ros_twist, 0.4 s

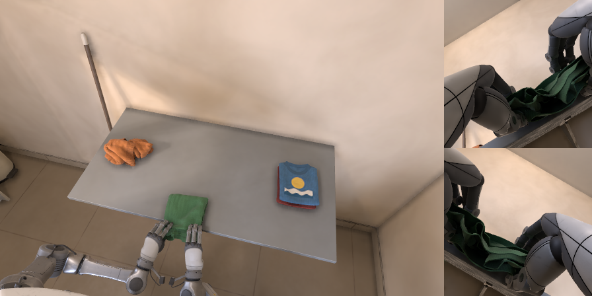R 486 -95 15, 96 15 -25, 25 4 97, 34, tips 14 24 134, 25 74 135, 6 74 135, -11 75 131. L 484 14 9, 94 -18 -28, -28 6 -96, 4, tips 17 -40 134, 26 -60 137, 6 -60 137, -11 -52 131. Base. Camera 97 -283 1104, 61 12 -79, 21 -98 1

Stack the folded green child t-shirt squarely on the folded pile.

right_twist: {linear: {x: -0.003, y: -0.001, z: -0.005}, angular: {x: 0.00, y: 0.02, z: 0.00}}
right_gripper: {position: 0.021}
right_thumb: {thumb_x: 0.003, thumb_y: 0.010, thumb_z: 0.000}
right_index: {index_x: 0.000, index_y: -0.014, index_z: 0.000}
right_middle: {middle_x: 0.000, middle_y: -0.014, middle_z: 0.000}
right_ring: {ring_x: 0.000, ring_y: -0.014, ring_z: 0.000}
left_twist: {linear: {x: 0.000, y: 0.000, z: 0.000}, angular: {x: 0.00, y: 0.00, z: 0.00}}
left_gripper: {position: 0.000}
left_thumb: {thumb_x: 0.000, thumb_y: 0.000, thumb_z: 0.000}
left_index: {index_x: 0.000, index_y: 0.000, index_z: 0.000}
left_middle: {middle_x: 0.000, middle_y: 0.000, middle_z: 0.000}
left_ring: {ring_x: 0.000, ring_y: 0.000, ring_z: 0.000}
cmd_vel: {linear: {x: 0.000, y: 0.000}, angular: {z: 0.000}}
